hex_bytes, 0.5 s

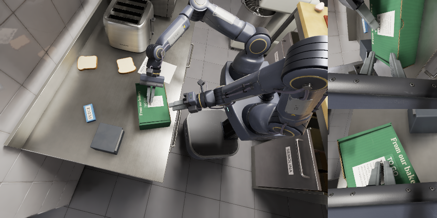R -18 683 361, -9 71 -70, -99 0 12, 6. L 92 649 309, -85 53 0, 53 85 -1, 30. Base. Camera 783, 7 91 41, 100 -7 0

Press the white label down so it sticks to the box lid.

7A677B828800800800ED75187816116B59978F8B9B800800800
